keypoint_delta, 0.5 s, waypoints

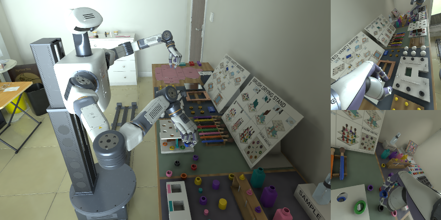R 94 571 701, 0 100 0, 77 0 -64, 19, tips 15 29 124, 24 61 126, 7 64 126, -10 41 59, -21 40 54. L 52 479 1435, -14 98 -15, -72 0 69, 8, tips 15 -30 125, 16 -63 125, 6 -44 75, -10 -40 66, -22 -39 59. Base. Camera 680, 0 51 86, 100 1 0

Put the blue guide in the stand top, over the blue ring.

R516476590508500487491500514t501509498i499495499m500497499r500501499l500501498 L500500500497501503504501497t500500500i500499501m500500500r500500500l501500499
